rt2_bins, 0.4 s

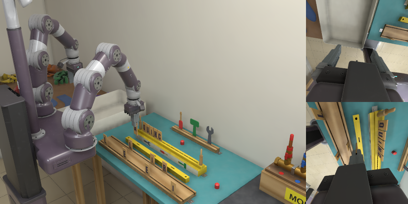R 450 -35 1002, 3 3 -100, 100 0 3, 3. L 334 348 1149, 0 0 -100, 0 -100 0, 94. Base. Camera -475 -1314 1860, 58 70 -42, 76 -64 -2

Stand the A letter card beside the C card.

0 163 64 126 132 123 128 255 128 128 128 128 128 128 0 128 128 128
